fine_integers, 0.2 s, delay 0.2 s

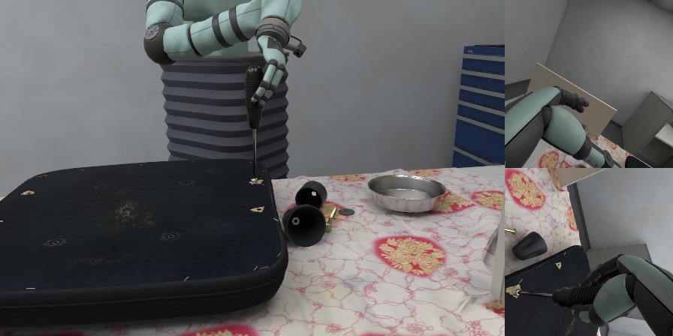R 472 -449 237, -29 -39 -87, 79 -61 1, 26, tips 12 20 104, 17 58 105, 3 59 105. L 576 75 576, -13 -95 -29, -99 12 2, 81, tips 13 10 103, 18 -89 104, 3 -89 105. Camera 983 -1083 354, -61 73 -29, 77 63 -4
47213,-44862,23724,25462,12491,-6581,2594,1195,2000,10428,1716,5793,10488,268,5914,10477,57557,7460,57634,13290,-14782,9527,8060,1269,1025,10334,1784,-8896,10429,340,-8945,10527

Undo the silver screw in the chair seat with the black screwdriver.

46196,-44821,23418,17422,20798,-4504,1089,1584,4393,9624,1694,4260,9998,380,5166,10285,57508,7284,57668,13310,-14790,9516,8060,1268,1025,10334,1784,-8896,10429,340,-8945,10527
